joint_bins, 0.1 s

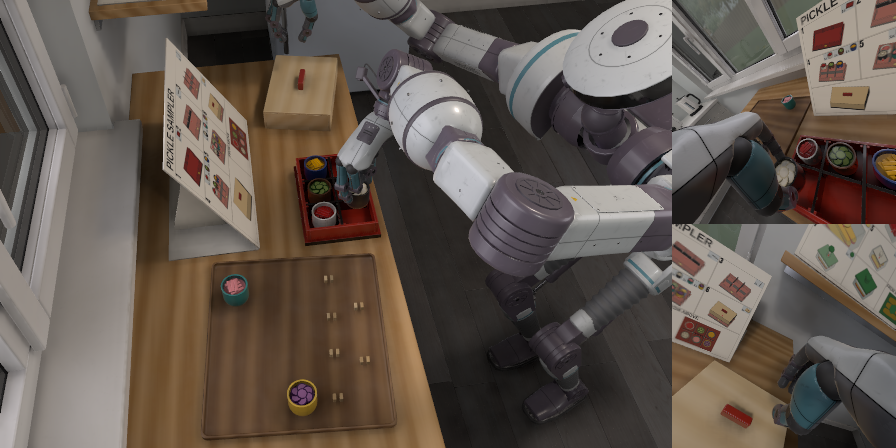R joints 37 68 45 116 58 -105 28, 541 -670 169, 6 -3 -100, 88 -48 7, 27, tips 22 34 153, 30 82 155, 6 82 154. L joints 150 6 -94 110 83 -105 128, 599 -174 116, 0 0 -100, -88 -48 0, 28, tips 22 -24 153, 22 -90 154, 9 -55 78. Torso joints 279. Base. Camera 1027 670 1102, -27 -59 -76, -91 41 0

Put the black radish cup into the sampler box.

128 128 128 128 128 128 128 60 128 128 128 128 128 128 128 128 128 126 129 127 130 126 129 131 27 128 128 128 128 128 128 128 128 128 128 128 128 128
